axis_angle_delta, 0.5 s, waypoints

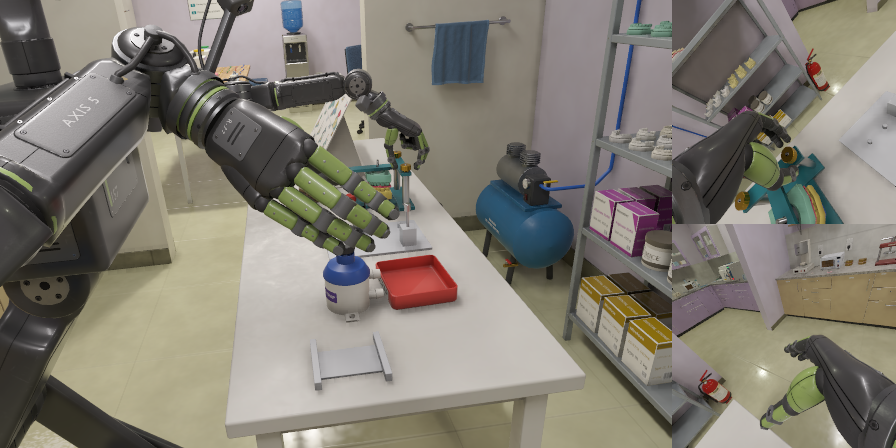R 418 -344 328, 73 18 -66, 24 -97 0, 96, tips 15 -12 123, 21 106 124, 4 106 125, -13 107 122, -28 104 102. L 650 367 120, 3 -1 -100, -96 26 -3, 37, tips 15 -21 124, 24 -73 126, 6 -72 126, -10 -41 63, -22 -40 57. Base. Camera 355 -784 497, 9 91 -41, 99 -13 -6

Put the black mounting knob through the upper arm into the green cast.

right position: 0.0 0.0 0.0; rotation: 0.80 -0.59 -0.05 0.1; thumb: 0.0 0.0 0.0; index: 0.0 0.0 0.0; ring: 0.0 0.0 0.0; little: 0.0 0.0 0.0
left position: 0.0 0.0 1.1; gripper: 4.4; thumb: 0.0 0.4 0.0; index: 0.0 -0.4 0.0; middle: 0.0 -0.4 0.0; ring: 0.0 0.0 0.4; little: 0.0 0.0 0.1
base: 0.0 0.0 0.0
